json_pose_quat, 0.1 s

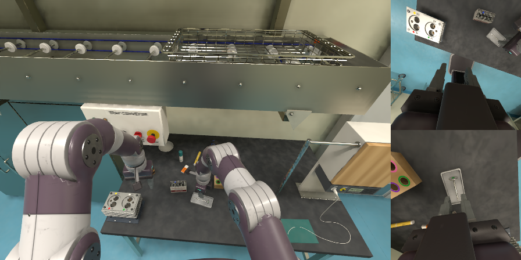R 503 -89 91, -1 0 -100, -90 43 1, 25. L 419 159 345, 0 0 -100, 0 -100 0, 46. Base. Camera 27 -7 959, 75 -7 -66, -9 -100 0
{"right": {"position": [0.503, -0.089, 0.091], "rotation": [0.003, 0.534, -0.846, -0.003], "gripper": 0.025}, "left": {"position": [0.419, 0.159, 0.345], "rotation": [0.002, 1.000, -0.001, 0.002], "gripper": 0.046}, "base": [0.000, 0.000, 0.000]}

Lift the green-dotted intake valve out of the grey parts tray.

{"right": {"position": [0.503, -0.089, 0.074], "gripper": 0.014}}
